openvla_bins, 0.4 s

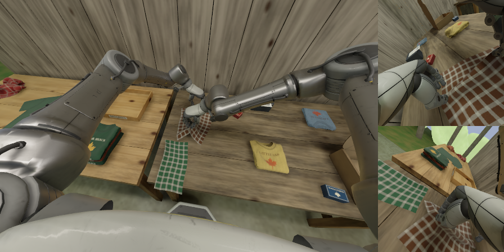R 12 1 678, 0 62 79, -98 -17 14, 0, tips 18 48 132, 18 63 135, 6 59 134, -11 56 131. L 51 -125 805, 2 63 77, -98 -13 13, 23, tips 15 -31 133, 25 -70 136, 6 -70 135, -11 -71 132. Base. Head 9 52. Camera 613, 0 -62 -79

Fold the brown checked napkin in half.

128 128 128 128 128 128 0 128 128 128 128 128 128 128 128 128 128 128 128 128 134 130 128 128 128 89 127 132 128 128 124 128 128 124 128 128 124 128 128 128 128 128 128
